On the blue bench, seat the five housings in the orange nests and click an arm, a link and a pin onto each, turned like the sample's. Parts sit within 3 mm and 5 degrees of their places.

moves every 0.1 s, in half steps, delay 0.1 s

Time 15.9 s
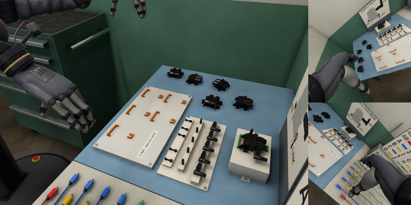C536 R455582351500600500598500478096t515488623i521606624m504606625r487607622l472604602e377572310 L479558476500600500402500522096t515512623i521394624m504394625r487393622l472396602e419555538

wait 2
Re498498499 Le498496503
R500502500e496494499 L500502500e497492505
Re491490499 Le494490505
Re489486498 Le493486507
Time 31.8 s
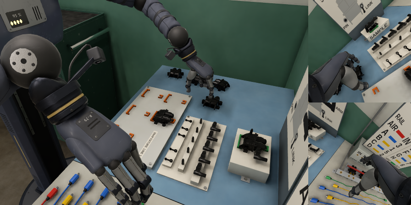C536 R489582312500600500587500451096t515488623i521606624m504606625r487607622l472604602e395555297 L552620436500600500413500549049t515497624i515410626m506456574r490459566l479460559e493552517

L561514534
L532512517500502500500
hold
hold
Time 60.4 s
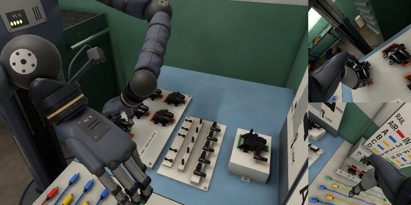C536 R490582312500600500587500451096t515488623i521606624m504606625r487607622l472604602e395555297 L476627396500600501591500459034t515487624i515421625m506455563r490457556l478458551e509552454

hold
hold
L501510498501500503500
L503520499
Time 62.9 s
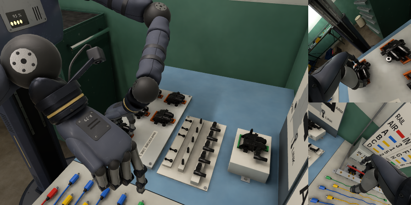C536 R490582312500600500587500451045t515505624i515587625m507544575r490540566l478539560e395555297 L476631396499600501591501459037t515489624i515417626m506455563r490457556l478458551e507555453

Rt500513500i500488500 L500492500t500506500i500494500m500501503r500501502l500501501
Rt500512500i500488500 L500488500m500500506r500504503l501503503
Rt500510500i500488500 L500482500t500503500i500497500m500500506r500501505l500502505
Rt500509500i500488500 L500470500m500500506r500501503
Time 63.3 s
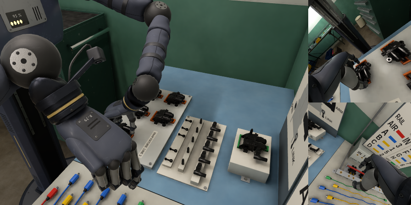C536 R490582312500600500587500451025t515518624i515573625m507544575r490540566l478539560e395555297 L476629396499600501591501459045t515494624i515412626m506456568r490460559l479461554e508554454

Rt500509500i500496500 L500458500m500501505r500499505l500500502
Rt500504500i500498500 L499454502m500500504l501500502
Rt501510498i501488497m500500498r500500499l501500499 L502456501e509474504
Rt500502500i500497500m500500499 L500464500m500500501r500500502l500500502e507478500
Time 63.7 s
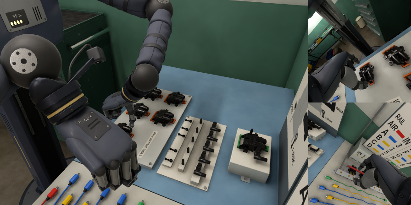C536 R490582312500600500587500451009t516529624i516561624m507544574r490540566l479539560e395555297 L476619396499600500591501459045t515494624i515412626m506456574r490459564l479461557e510549455

Rt500511497i501490497m500500499r500500499 L500476500l500500502e504486501
Rt502523492i503480492m500500497r500500497l500500497 L499486502
Rt499498501i499504501m499500501r500500501l500500501 Lr500501501
Rl500500501 Ll500500501
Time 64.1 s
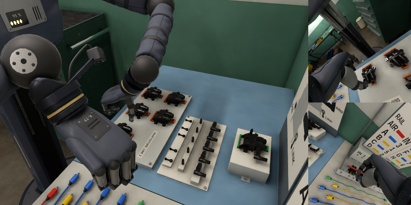C536 R490582312500600500587500451000t515537622i516557623m506544573r490540565l479539559e395555297 L476616396499600501591501459045t515494624i515412626m506456574r490459566l478461559e511547455

Rm500500502r500500502
Rt500495501
B499500503
B497500513
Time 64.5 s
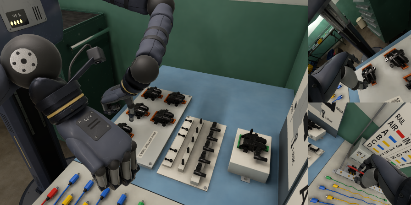C536 R490582313500600500587500451010t515529624i515564625m506544574r490540566l479539559e395555297 L476616396499600501591501459045t515494624i515412626m506456574r490460566l478461560e510547456

L500500500 B493500528
R501498506 L501500503 B489500543
B486499555
B483499565
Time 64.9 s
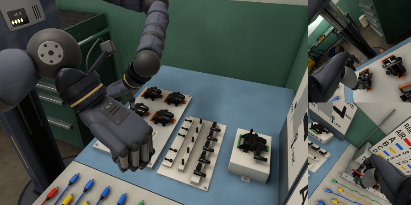C536 R499582326500600500592500461011t515529624i515564625m506544574r490540566l479539559e406555300 L476616408499600501595502470045t515494624i515412626m506456574r490460566l478461560e503547471

R501498503 L499500504 B481499571
B481499574
B481499575
B481499572
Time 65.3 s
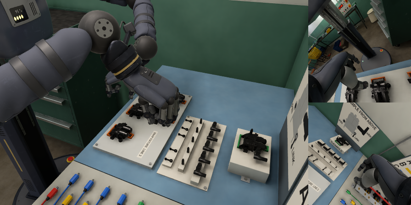C536 R511582356500600500598500482011t515528624i515564625m506544574r490540566l479539559e426555310 L471616431499600500600501491045t515494624i515412626m506456574r490460566l478461560e484547498

B483499566
B485499557
B488499545
L501500496 B491500531
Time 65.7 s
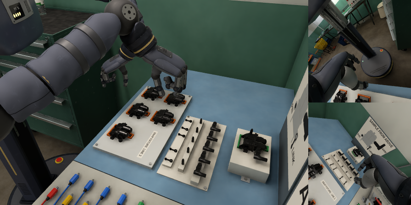C536 R515581381500600500600500499011t515528624i515564625m506544574r490540566l479539559e440555321 L463616448499600500600501508045t515494624i515412626m506456574r490460566l478461560e464547516

R501502496 B496500517
R500502493
L502500497
hold
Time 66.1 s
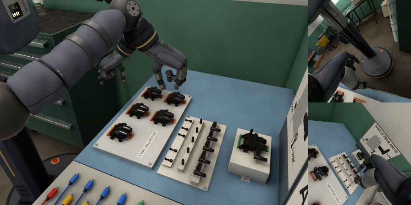C536 R516582384500600500600500502011t515528624i515564625m506544574r490540566l479539559e442555323 L462616450499600500599501511045t515494624i515412626m506456574r490460566l478461560e461547518

hold
R499498502
hold
hold
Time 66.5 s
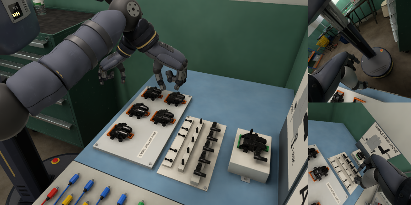C536 R516582384500600500600500502011t515528624i515564625m506544574r490540566l479539559e442555323 L462616450499600500599501511045t515494624i515412626m506456574r490460566l478461560e461547518

hold
R513524477501510498500 L509470511500494500500
R526550455503522495500 L523444530500484500500
R537570438504532493500 L547452559500470500500
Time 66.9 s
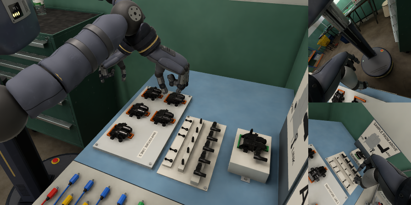C536 R520589378502600502600498491011t515528624i515564625m506544574r490540566l479539559e440557322 L465609454499600500598501519045t515494624i515412626m506456574r490460566l478461560e460544522

R543578430506538492500 L566478581500458500500
R548584426506540492500 L579494594500450500500e466482568
R548586426504538491500i500501500 L581498598500448500500e467484560
R542592432503534492500 L580500596501448498500e469490549
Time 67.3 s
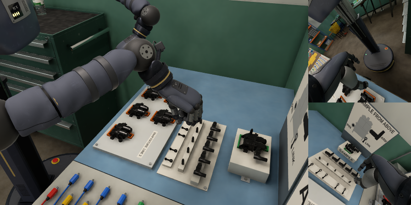C536 R530607362508600504593494464011t515528624i515565625m506544574r490540566l479539559e436563323 L482607474499600499585501553045t515494624i515412626m506456574r490460566l478461560e453540536

R535598441503530492500 L579500594501450498500e470494540
R523590460502522494500 L577500596501450498500e477494530
R512572479501512496500 L579502597501450498500e484496520
R504542493 L577502596501450498500e492498512
